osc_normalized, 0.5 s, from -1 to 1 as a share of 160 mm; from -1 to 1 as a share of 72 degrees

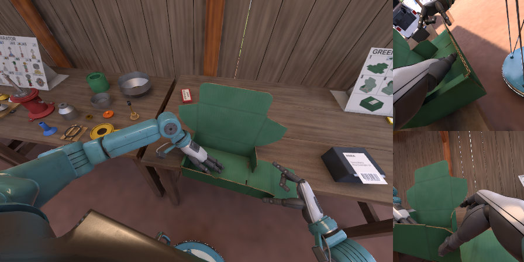R 406 -134 859, 29 86 -42, 86 -5 51, 72, tips 15 -12 123, 15 106 124, 6 44 74. L 409 128 780, -9 8 -99, -17 98 9, 30, tips 56 -104 74, 27 -143 97, 4 -154 101. Base. Head 20 50. Camera 149 26 1333, 61 22 -76, 34 -94 0

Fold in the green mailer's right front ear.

[0.318, 0.230, -0.007, 0.002, -0.002, 0.064, -0.50, 0.000, 0.000, 0.000, 0.000, 0.000, 0.000, 0.000, 0.000, 0.000, 0.000, 0.000, 0.000, 0.000, 0.000, 0.000, 0.68, 0.000, 0.000, 0.000, 0.000, 0.000, 0.000, 0.006, 0.004, 0.004, 0.000, 0.000, 0.000, 0.000, 0.000]
